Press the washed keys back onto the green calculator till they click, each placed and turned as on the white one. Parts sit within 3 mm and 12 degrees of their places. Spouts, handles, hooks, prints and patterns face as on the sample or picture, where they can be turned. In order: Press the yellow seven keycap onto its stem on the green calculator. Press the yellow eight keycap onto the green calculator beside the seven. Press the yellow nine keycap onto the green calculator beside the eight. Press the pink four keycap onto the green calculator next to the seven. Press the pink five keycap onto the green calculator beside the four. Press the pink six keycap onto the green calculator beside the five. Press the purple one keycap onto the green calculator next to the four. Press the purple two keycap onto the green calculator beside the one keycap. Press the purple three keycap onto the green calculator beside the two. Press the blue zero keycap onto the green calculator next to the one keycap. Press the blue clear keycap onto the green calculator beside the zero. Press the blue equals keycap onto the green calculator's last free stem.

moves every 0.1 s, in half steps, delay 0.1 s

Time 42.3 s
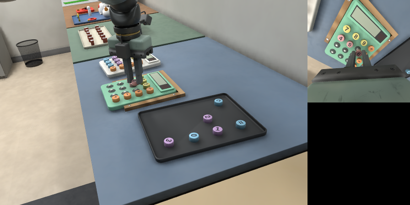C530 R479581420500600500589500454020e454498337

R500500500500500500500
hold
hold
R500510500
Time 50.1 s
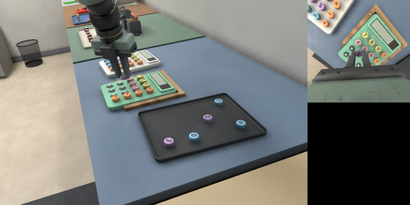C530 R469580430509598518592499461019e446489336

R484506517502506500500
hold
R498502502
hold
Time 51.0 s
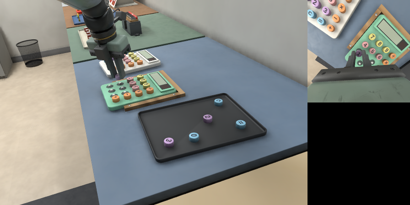C530 R466582434509598518590500456019e443496339

R502514500
R500516498
R498520496498500502500
R500528496
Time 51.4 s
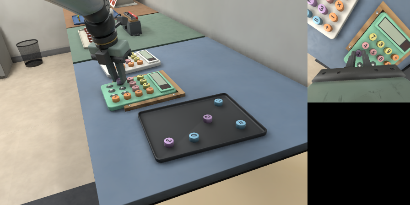C530 R466585434510598519589500455019e443498339

R501528494
R501530494496500500500
hold
hold
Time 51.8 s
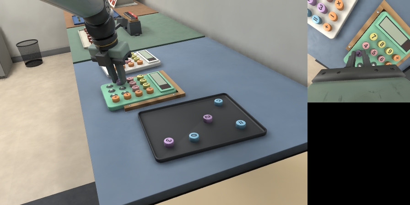C530 R466586434509598519590500455019e443499339

R500518498498500502500
R502506500500500500500
R502502500
R502500500500500500510
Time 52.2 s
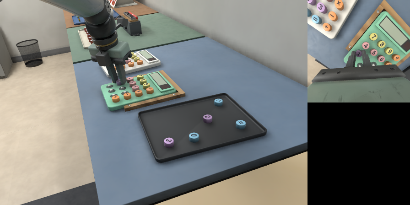C530 R466586434509598519590500456020e443499339

R502500500500500500506
hold
hold
R500496502
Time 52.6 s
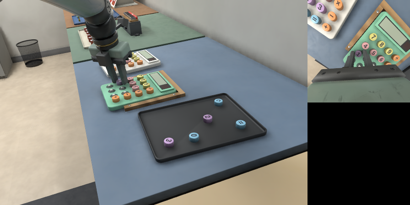C530 R466587434509598518590500456026e444499339

R500486500
R502474498
R513464487
R529462471498502502505
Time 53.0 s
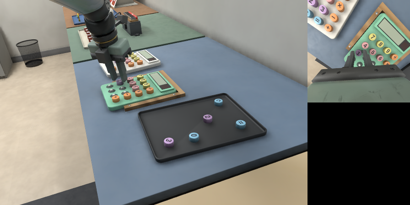C530 R466583434509598519590500456026e444497339

R549472453496504502500
R564488442496502502500e522448476
R569496435496502502500e529452475
R569498433496502502500
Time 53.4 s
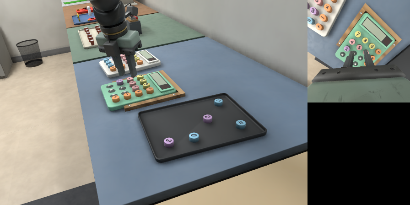C530 R476578424509598516589500454031e448485334

R571500433496502502500
R571500435496502502500
R569500435496504504500
R569500433496504504500
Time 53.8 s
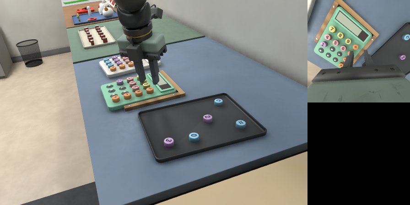C530 R490577411508599514588500453031e456476328

R571504433496502502500
R571506435496502502500
R569514435496502502500
R567522436496502502500
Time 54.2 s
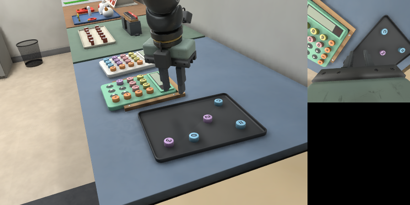C530 R508578394506599511587500451031e466472322

R562526440496502502500
R553524449496502502500
R533516467
R516510485
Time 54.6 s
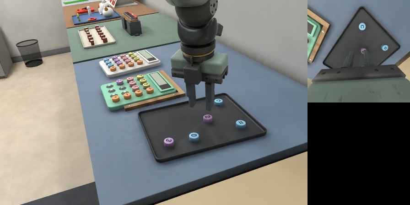C530 R521583381505600508586500449031e474473317

R505504494
R502502498
hold
hold
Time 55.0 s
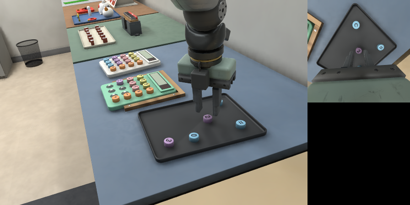C530 R523584379505600507586500449031e476473316

R502516502500502500500
R502530502
R500526502
R500512500
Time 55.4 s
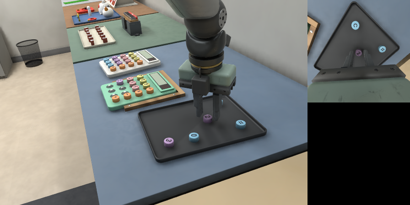C530 R524589380505600507586500449031e477476318

hold
R500502500
R500500500500500500470
hold
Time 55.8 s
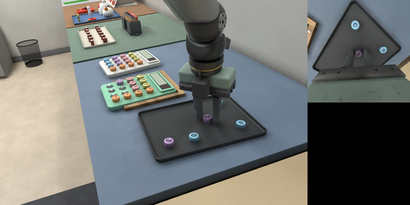C530 R524590380505600507586500449031e477477318

hold
hold
R500496500
R500480500
R496462502
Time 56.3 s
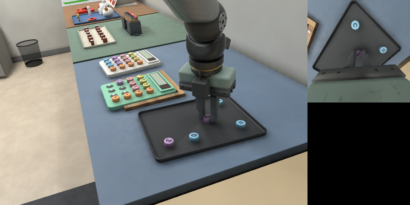C530 R524589380505600507586500449019e477476318

R483452512
R467450529
R447464547500498500500
R432480559500496500500
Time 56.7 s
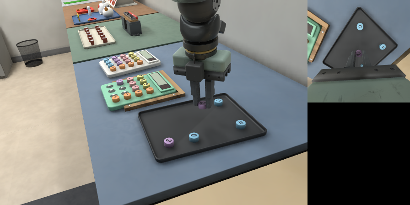C530 R520580383505600507586500449019e473471317

R423494565
R421498566500496500500
R421500566
R423502567500498502500e454528534
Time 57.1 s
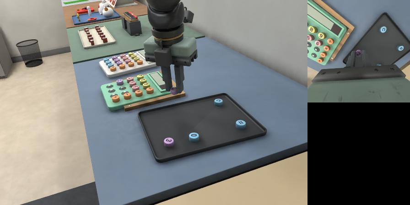C530 R504577397504600507587500451019e464473323

R423502565500496502500
R423504565
R423510567502498500500
R423514565502498500500
